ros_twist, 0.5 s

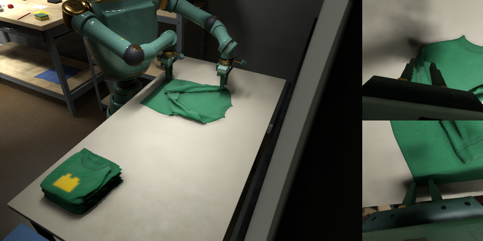R 242 139 36, 0 0 -100, 44 -90 0, 31. L 533 266 52, 2 1 -100, 35 -94 0, 38. Base. Camera 1246 -690 763, -57 52 -63, 67 74 1

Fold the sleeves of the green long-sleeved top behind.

right_twist: {linear: {x: -0.004, y: 0.005, z: -0.006}, angular: {x: 0.01, y: 0.00, z: -0.17}}
right_gripper: {position: 0.031}
left_twist: {linear: {x: 0.005, y: 0.001, z: -0.010}, angular: {x: 0.00, y: 0.00, z: 0.00}}
left_gripper: {position: 0.038}
cmd_vel: {linear: {x: 0.000, y: 0.000}, angular: {z: 0.000}}
